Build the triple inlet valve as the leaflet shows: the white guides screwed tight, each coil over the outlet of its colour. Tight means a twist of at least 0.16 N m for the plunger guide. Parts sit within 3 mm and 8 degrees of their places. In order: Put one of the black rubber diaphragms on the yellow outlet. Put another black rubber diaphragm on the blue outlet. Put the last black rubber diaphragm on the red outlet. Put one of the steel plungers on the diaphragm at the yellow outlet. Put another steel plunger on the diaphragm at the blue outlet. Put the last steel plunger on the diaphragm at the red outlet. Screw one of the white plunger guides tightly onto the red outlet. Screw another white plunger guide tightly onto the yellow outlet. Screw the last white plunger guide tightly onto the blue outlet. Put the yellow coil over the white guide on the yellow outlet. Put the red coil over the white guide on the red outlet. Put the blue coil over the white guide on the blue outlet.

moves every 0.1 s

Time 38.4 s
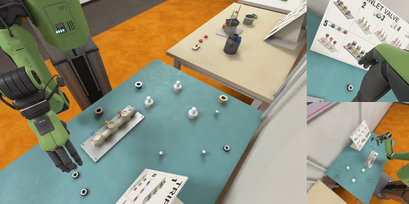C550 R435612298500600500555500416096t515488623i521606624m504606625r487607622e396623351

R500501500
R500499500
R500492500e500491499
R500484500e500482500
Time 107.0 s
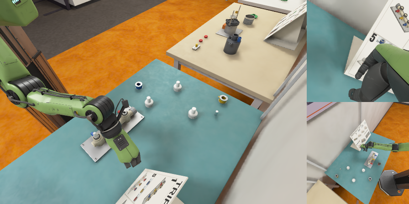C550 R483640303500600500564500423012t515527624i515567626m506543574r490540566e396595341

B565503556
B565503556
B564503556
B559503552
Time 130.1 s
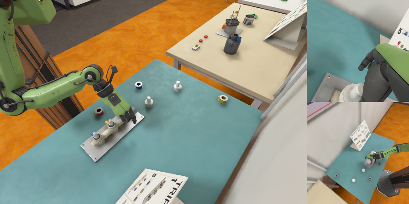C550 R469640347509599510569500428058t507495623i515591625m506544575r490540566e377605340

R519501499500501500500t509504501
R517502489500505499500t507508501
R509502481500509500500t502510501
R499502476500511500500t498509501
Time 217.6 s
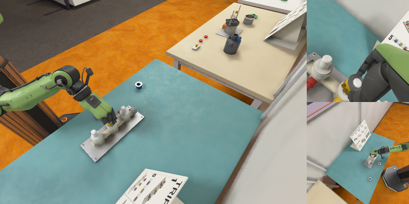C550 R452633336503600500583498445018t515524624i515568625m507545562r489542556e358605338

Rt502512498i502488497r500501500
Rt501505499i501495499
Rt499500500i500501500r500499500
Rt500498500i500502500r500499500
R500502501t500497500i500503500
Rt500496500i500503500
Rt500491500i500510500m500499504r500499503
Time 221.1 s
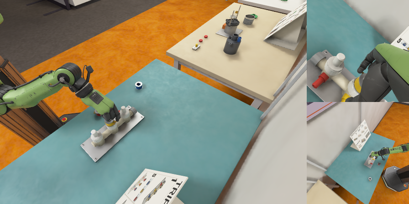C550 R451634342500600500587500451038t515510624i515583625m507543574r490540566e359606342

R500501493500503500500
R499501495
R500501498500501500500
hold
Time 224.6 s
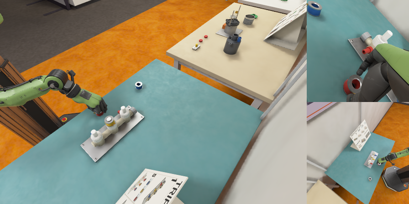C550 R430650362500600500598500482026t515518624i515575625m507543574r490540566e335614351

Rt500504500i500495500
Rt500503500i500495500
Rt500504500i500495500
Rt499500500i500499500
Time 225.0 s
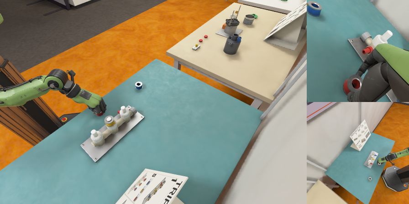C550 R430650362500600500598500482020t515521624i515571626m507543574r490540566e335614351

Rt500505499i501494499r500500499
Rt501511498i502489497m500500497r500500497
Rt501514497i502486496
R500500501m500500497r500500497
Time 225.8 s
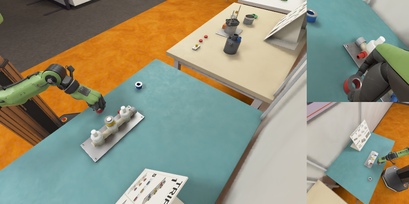C550 R432642361500600500598500478018t515523624i515568625m507543567r490540559e337613350

R525465494500507500500
R533467492500508500500t502514497m500500497r500501498
R538470490500507501500
R541473488500506500500
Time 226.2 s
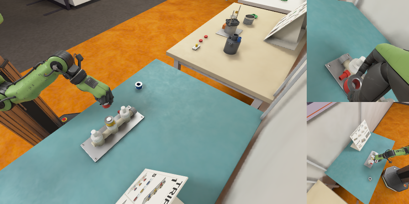C550 R447628357500600500595500468018t516523624i515568625m507543564r490541557e354610349

R541477488500505500500t501514497m500501499r500501499
R539482489500504500500
R533489490500503500500
R525497492
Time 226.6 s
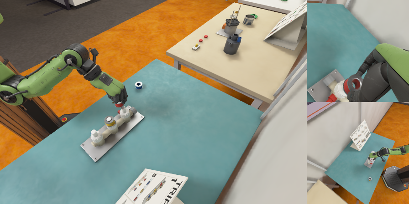C550 R462621352499600500593501463019t516523624i515568625m507544563r490542556e371602350

R514505495
R504509498
hold
R500502500500500499500
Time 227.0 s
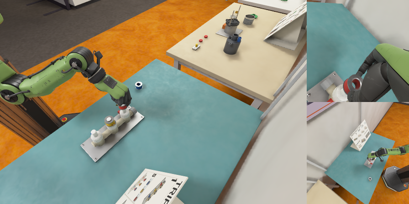C550 R465624351500600500593501463019t516523624i515568625m507544563r490542556e373601350

R500501500
hold
hold
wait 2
R500502500500501502500
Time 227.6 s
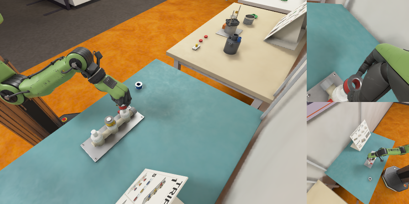C550 R465624350500600500593500463019t516523624i515568625m507544563r490542556e373602350

R500504500501502504500
R500505501501502504500
R499506501
R499506500
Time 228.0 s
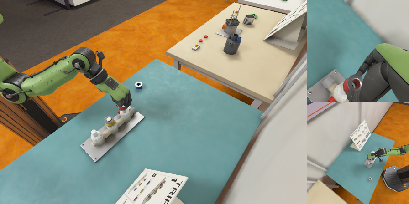C550 R464625351495600502592505461019t516523624i515568625m507544563r490542556e375601351

R499506500
R500506500
R500507501
R500507501
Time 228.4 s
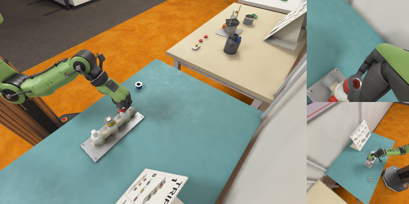C550 R464628350495600502592505461019t516523624i515568625m507544563r490542556e374601351

R500506501500500500500
R500506500
R500506500500499500500
R500506500
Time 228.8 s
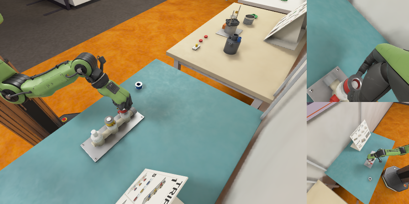C550 R464630350495600502592505461019t516523624i515568625m507544563r490542556e373602351

R500506501
R500506501
R500506500
R500505500
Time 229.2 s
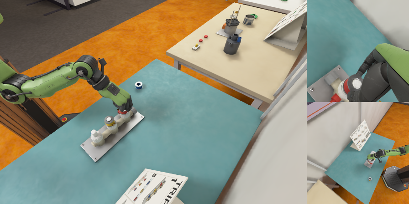C550 R464633351495600502592505462019t516523624i515568625m507544563r490542556e373602351

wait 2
Rt500507499i501493499
Rt500499500i500499500
Rt500498500i500501500
Rt500497500i500503500
Rt500497500i500504500
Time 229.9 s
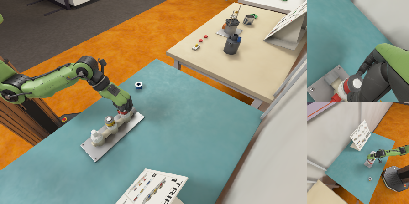C550 R464633351495600502592505462022t516520624i515570625m507544563r490542556e372602351

Rt500493500i500508500m500499503r500499502
Rt500491500i500511500m500500506r500499505
Rm500500506r500499506
Ri500505500m499500506r500499506
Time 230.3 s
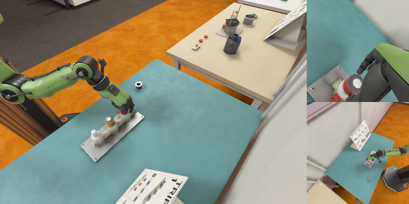C550 R464633350495600502592505462036t515511624i515581625m507544569r490541561e372602351

Rm499500505r500499505
hold
Rm500500502
Rr500500501
R500500500
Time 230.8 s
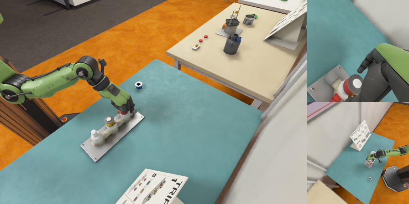C550 R464633351495600502592505462038t516510624i515583625m506544574r490540566e372602351

R499497500499499499500
R499492501499498497500
R493490505499497497500
R483491511499496497500
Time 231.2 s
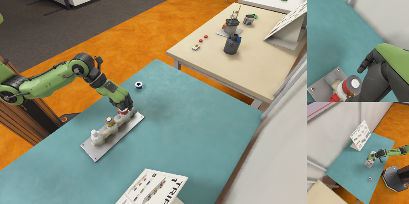C550 R462629352499600500594501465038t516510624i515583625m506544574r490540566e371603351

R475495516500495498500
R471499519500494500500
R476505516500494500500
R485513510500496500500
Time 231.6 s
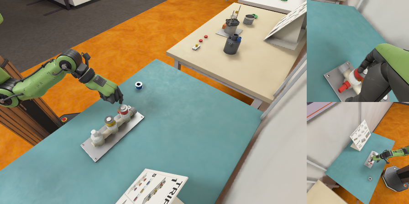C550 R452630359501600500596499473038t516510624i515583625m506544574r490540566e361608352

R492517504
R495515498
R495510493500502500500
R494504489500504500500
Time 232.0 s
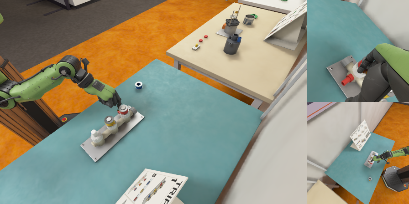C550 R449635357500600500596500472038t516510624i515583625m506544574r490540566e357610351

R495501486500506500500
R499501484500507500500
R504502485500506501500
R508502487500505501500
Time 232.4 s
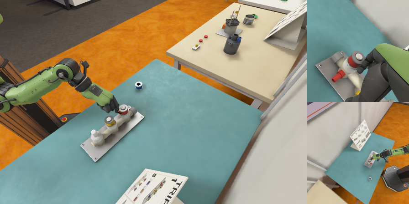C550 R449635351500600500593500463038t516510624i515582625m506544574r490540566e356609347

R511501489500504500500
R514501491500503500500i500501500
R514500494
R512500497
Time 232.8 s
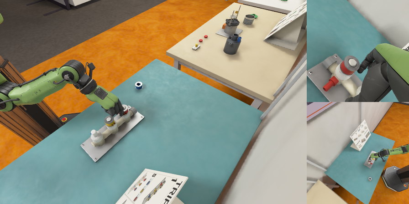C550 R455635347499600500591500460038t516510624i515583625m506544574r490540566e361606346

R510501499
R508501500
R506501501
R505500501
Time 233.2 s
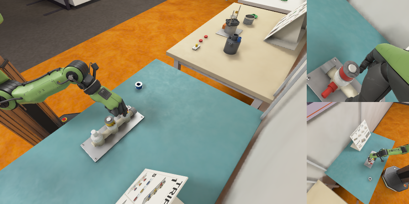C550 R458635347499600500592501460038t516510624i515583625m506544574r490540566e364605347

R503500501
hold
hold
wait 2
R499499499t499501500i500499500
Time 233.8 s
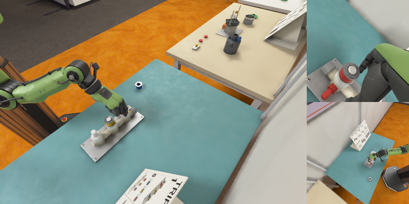C550 R458634347500600500592500460038t516510624i515583625m506544574r490540566e365605347

R498495499t500506500i501494500m500500499r500500499
R499490502t500503500i500497500m500500501r499500500
R502486509500498500500t500503500i500497500m501500500r499500500
R506489522500493500500t500509499i500492499m500500498r500500498
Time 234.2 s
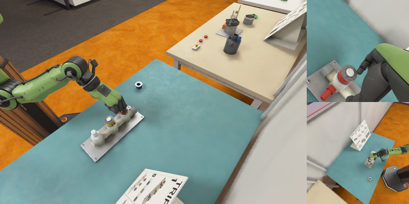C550 R458630349500600500592500461033t515514624i515579625m506544574r489540566e366605348

R509495534500487500500t500501500i500497500m500500499r501500500
R511500542500484500500t500498500i500502500m500500501
R512503545500483500500
R512505547500483500500i500503500m500500501
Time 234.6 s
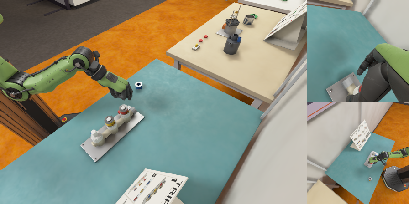C550 R463629365500600500598500482031t515515624i515578625m506544574r490540566e371605359

R512507549500483500500
R512508549500484499500
R513507549500484499500
R512508549500485500500
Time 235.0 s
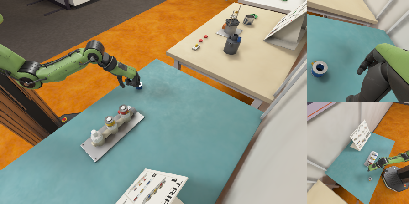C550 R469631383500600500600500504032t515514624i515579625m506544574r490540566e376602373

R511511547501487500500
R509515540501489500500
R507516531500492499500
R504515518500495499500
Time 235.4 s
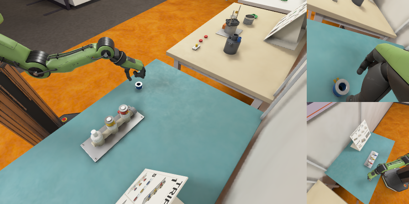C550 R475636401499600500597501523032t515514624i515579625m506544574r490540566e381598382

R501512507
R500507501
hold
hold
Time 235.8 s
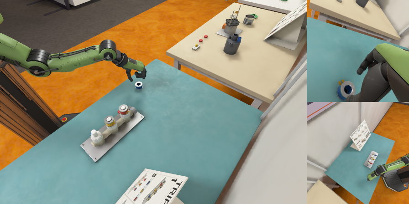C550 R475640404500600500597500526032t515514624i515579625m506544574r490540566e381598383

hold
R501507500500501500500t500501500i500499500
R501514499
R501519499
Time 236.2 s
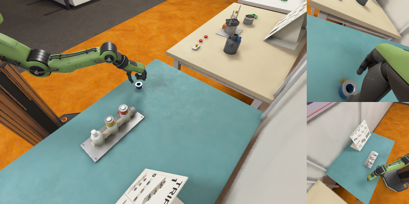C550 R476644404500600500597500525031t515515624i515578625m506544574r490540566e381598383

R501520500
R500517500
R500512500
hold
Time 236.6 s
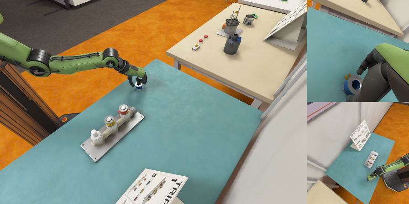C550 R476650404500600500597500525031t515515624i515578625m506544574r490540566e381597382

R500502500
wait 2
Rt500505500i500495500
hold
Ri500495500
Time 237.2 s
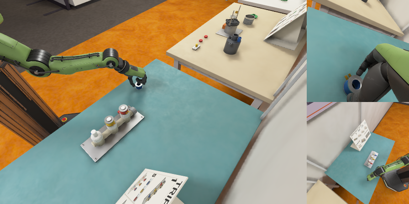C550 R476650404500600500597500525024t515519624i515574625m506544574r490540566e381597382

Rt500504500i500496500
Ri500496500
Rt500504500i500496500
Rt500502500i500498500
Rt500507499i500493499m500500498r500500499
Rt500512497i501488497m500500497r500500497
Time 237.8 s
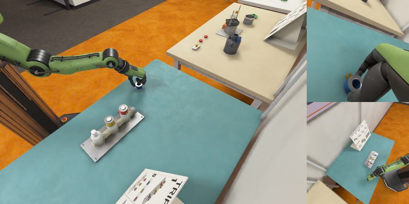C550 R476650404500600500597500525020t515522625i515571626m506543574r490540565e381597382

Rt501514497i502486497m500500497
R500497500t501515497i502485497m500500497r500500497
R500491500m500500497r500500497
R499481497500501500500m500500497r500500497
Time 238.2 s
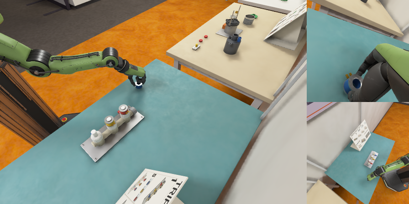C550 R476648404500600500597500525018t515524624i516569626m506544569r490540561e381598382

R497469492500502500500m500500497r500500497
R494463483500504500500
R489466472500507500500m500500497r500501498
R486473463500510501500
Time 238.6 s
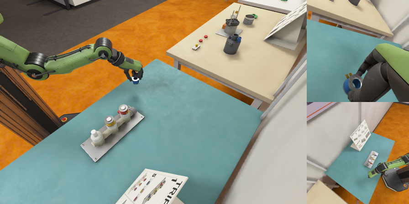C550 R474635399501600500598499520018t515524624i515569626m506544567r490540559e378600379

R483481457500513501500m500500497r500501498
R482487453500515500500
R482492452500516500500
R482493452500517501500i502486496m500501499r499502499
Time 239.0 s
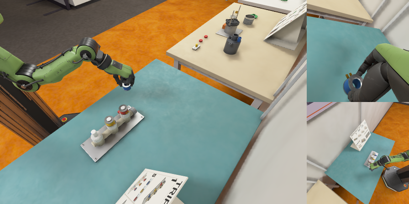C550 R464627378501600500600499497018t515524624i515569626m507544563r490541556e372605367

R482493452499517501500
R483493454499517501500
R483494456500518500500
R484494458500518500500
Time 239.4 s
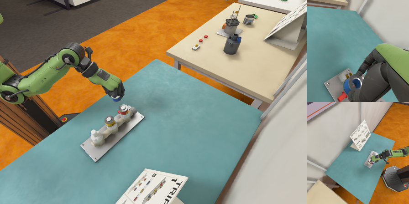C550 R456623359500600500596500471018t515523624i516568625m506545563r489543556e366606353

R485494460499518501500
R486495462499517501500
R486495464500517500500
R487496466500518500500
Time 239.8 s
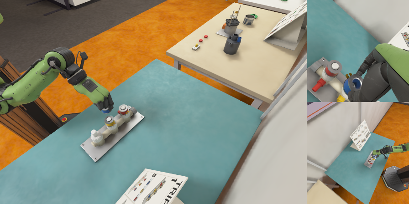C550 R449621342500600500585500447018t515523624i516568625m506545563r489543556e362604340

R487496467500518500500
R488497469500518501500
R488499471500517501500
R489502473499516500500
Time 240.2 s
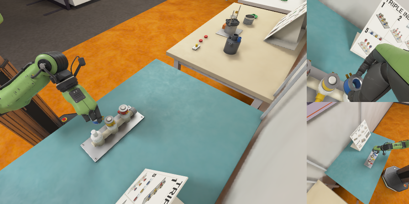C550 R443619329500600500567500426018t515523624i516568625m506545563r489543556e359601331

R491506477499513500500
R494509484500508500500
R497511492
R499509498
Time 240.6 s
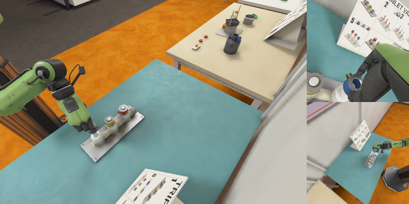C550 R440622322500600500557500418018t515523624i516568625m506545563r489543556e357599327

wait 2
R500501500
hold
R500502501499499500500
R499503502499497500500
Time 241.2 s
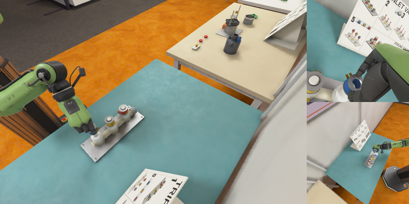C550 R440624322500600500557500418018t515523624i516568625m506545563r489543556e356600327

R499504502499496500500
R498505502498495500500
R499505502498495500500
R500506502499497500500
